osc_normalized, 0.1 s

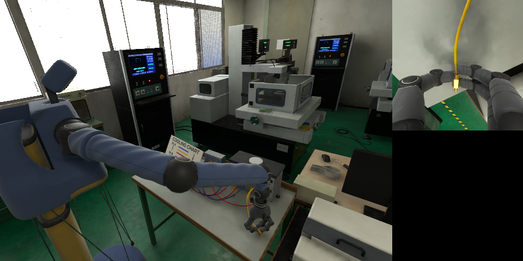R 663 -860 876, 0 0 -100, 89 -45 0, 4, tips 0 -16 158, 15 7 160, -15 14 160. Base. Camera -8 -1223 1787, 58 71 -40, 75 -66 -7

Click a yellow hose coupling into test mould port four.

[-0.023, 0.095, 0.084, 0.000, -0.001, 0.069, 1.00, 0.000, 0.007, 0.000, 0.000, -0.010, -0.003, 0.000, -0.010, -0.006, 0.000, 0.000, 0.000]
